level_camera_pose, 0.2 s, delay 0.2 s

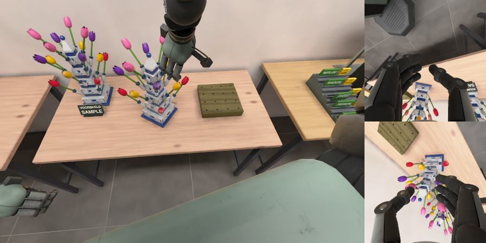R -12 320 440, -7 90 44, -56 33 -76, 44, tips 0 -31 145, 23 29 146, 0 30 147, -23 30 146. L -440 557 90, 20 96 18, -89 11 45, 14, tips 0 16 145, 23 -15 146, 0 -15 147, -23 -15 147. Base. Head -19 55. Camera 832, 0 82 57, 100 0 0
R497580360493590544444533424044t500500500i500500500m500500500r500500500 L390639272520596518411511545014t500500500i500500500m500500500r500500500 B500500500 E500500

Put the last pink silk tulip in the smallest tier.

R498580360494590543444533424044m500501500 L390639272520596518411510545014m500499500
